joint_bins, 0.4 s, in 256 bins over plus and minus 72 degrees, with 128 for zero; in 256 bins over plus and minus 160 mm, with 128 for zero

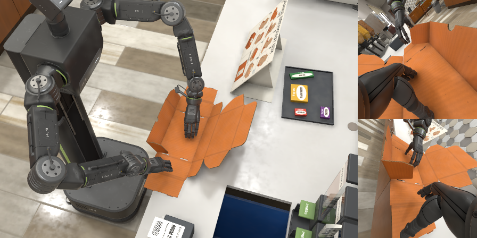R joints 88 65 -123 112 67 -21 10, 449 -222 940, 1 1 -100, 67 74 1, 81, tips 13 -11 103, 18 88 105, 3 90 105, -11 90 102, -24 88 86. L joints 95 16 -146 82 12 17 75, 504 36 903, 1 -3 -100, -13 99 -3, 81, tips 12 10 103, 18 -89 104, 3 -89 105, -11 -90 102, -24 -88 86. Torso joints 838. Base. Camera 789 -849 2323, -20 53 -83, 95 30 -3

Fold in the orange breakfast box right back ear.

120 114 141 94 178 124 83 255 128 128 128 128 128 128 128 128 128 128 128 128 128 128 128 129 128 128 129 128 128 128 227 128 128 128 128 128 128 128 127 128 128 128 128 128 128 128 125 128 128 128
